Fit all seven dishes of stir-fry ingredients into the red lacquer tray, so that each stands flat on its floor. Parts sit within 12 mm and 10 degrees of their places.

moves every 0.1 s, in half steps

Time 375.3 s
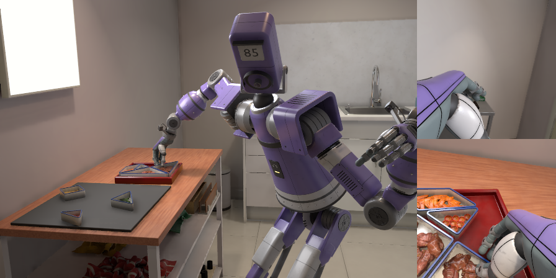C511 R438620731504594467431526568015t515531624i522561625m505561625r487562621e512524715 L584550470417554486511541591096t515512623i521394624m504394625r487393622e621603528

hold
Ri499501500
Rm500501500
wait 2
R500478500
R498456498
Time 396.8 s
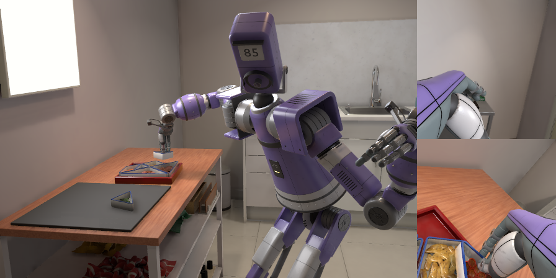C511 R442605743499600501485499599000t515539623i520554625m503552625r487550621e521540719 L584550470417554486511541591096t515512623i521394624m504394625r487393622e621603528

R519508552502522500500
R511504529502512500500
hold
hold
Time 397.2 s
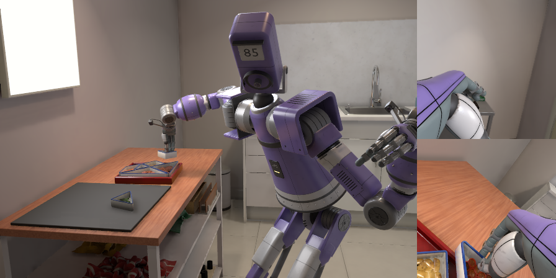C511 R445607750499600501495499600000t515539623i520554625m503552625r487550621e521541719 L584550470417554486511541591096t515512623i521394624m504394625r487393622e621603528

hold
R498512500502504496500
R498524500503506492500
R498526500
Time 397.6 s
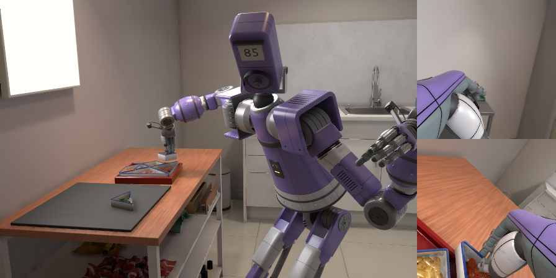C511 R445610750502600503498497600000t515539623i520554625m503552625r487550621e518541719 L584550470417554486511541591096t515512623i521394624m504394625r487393622e621603528

R500522498
R502518496t500517494m501497498
R499518492
R497518494
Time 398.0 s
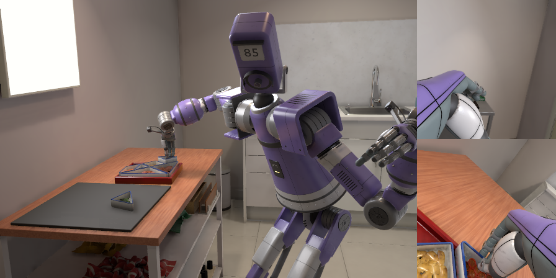C511 R445614749502600503498497600000t515539624i520554625m504553625r487551621e516542719 L584550470417554486511541591096t515512623i521394624m504394625r487393622e621603528

R500520496
R502520498
R500518498
R500510498
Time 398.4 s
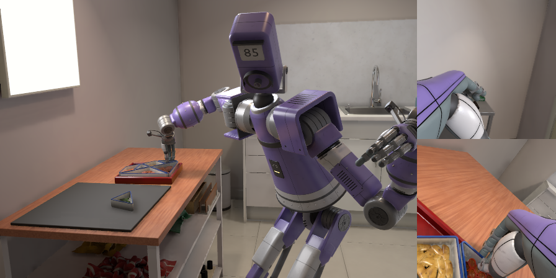C511 R445619749502600503498497600000t515539624i520554625m504553625r487551621e515543719 L584550470417554486511541591096t515512623i521394624m504394625r487393622e621603528

hold
R500500500500500498500
hold
hold
